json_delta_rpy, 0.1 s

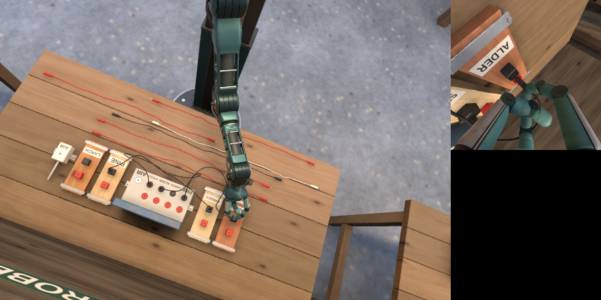R 613 311 88, 72 40 -57, 49 30 82, 15, tips 0 29 105, 8 5 149, -8 4 149. Base. Camera 728 119 1194, -31 5 -95, -34 93 16

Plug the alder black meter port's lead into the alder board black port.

{"arm": {"position": {"x": -0.1, "y": -0.1, "z": -2.1}, "grip": 0.11}}
